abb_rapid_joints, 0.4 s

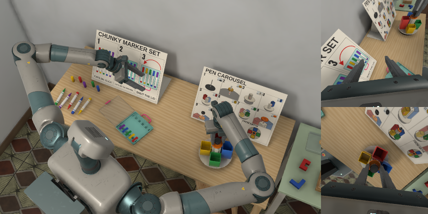R joints 81 39 -79 105 -96 97 17, 596 -196 154, 0 -1 -100, 74 -67 1, 39. L joints 115 69 -122 122 -93 38 7, 597 281 213, 45 -46 -76, -72 -70 0, 80. Torso joints 670. Base. Camera -186 -591 1775, 39 38 -84, 65 -76 -4
T_ROB_R: MoveAbsJ [81.3,39.0,-79.3,105.1,-95.9,97.0,17.2], vmax, fine, tool0;
T_ROB_R: g_MoveTo 39.1;
T_ROB_L: MoveAbsJ [114.5,69.1,-122.4,121.8,-92.5,37.6,7.1], vmax, fine, tool0;
T_ROB_L: g_MoveTo 79.8;
Set_torso [670.4];
Set_base [0.0,0.0,0.0];

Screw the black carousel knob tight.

T_ROB_R: MoveAbsJ [82.2,39.3,-80.7,105.3,-95.3,95.7,-38.7], vmax, fine, tool0;
Set_base [0.1,-0.1,0.0];
